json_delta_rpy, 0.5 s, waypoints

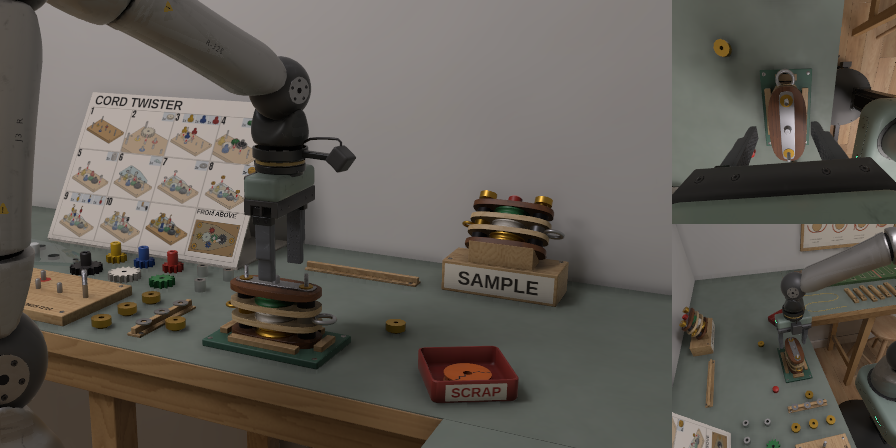R 405 -129 112, 0 0 -100, -100 -6 0, 72. Camera -512 -651 435, 87 42 -25, 44 -90 1

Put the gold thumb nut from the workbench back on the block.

{"arm": {"position": {"x": 75.2, "y": -84.1, "z": 14.2}, "rotation": {"roll": 0.1, "pitch": 0.0, "yaw": 12.2}, "grip": 0.36}}
